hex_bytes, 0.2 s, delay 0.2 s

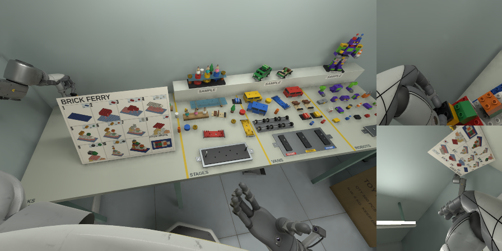R 166 365 73, -25 -95 18, -75 31 59, 104, tips 9 -10 133, 25 112 135, 7 113 135, -11 113 131. L -590 570 629, -1 100 -1, -10 -1 -100, 6, tips 17 -35 123, 19 -65 123, 7 -49 68, -11 -46 60. Base. Camera 699, 0 80 61, 100 0 0

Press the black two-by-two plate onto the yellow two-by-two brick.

7FC7F57FE80080080000080080080080080080080080080080080080080A804862800800800FFF800800800800800800800800800800800800800800800
